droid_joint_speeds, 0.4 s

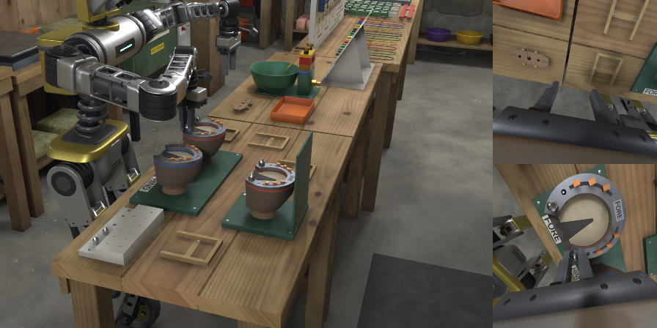R joints 83 17 -86 120 -94 95 24, 296 -8 1003, 0 0 -100, 98 -21 0, 13. L joints 134 95 -121 125 -85 103 28, 300 390 1063, 0 0 -100, -7 -100 0, 60. Torso joints 467. Base. Camera 864 -1457 1653, -23 87 -44, 96 27 2

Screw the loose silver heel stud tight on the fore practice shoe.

[-0.06, -0.01, 0.05, 0.00, -0.04, 0.06, 2.14, 1.00, 0.00, 0.00, 0.00, 0.00, 0.00, 0.00, 0.00, 0.46, 0.000, 0.000, 0.000, 0.000]
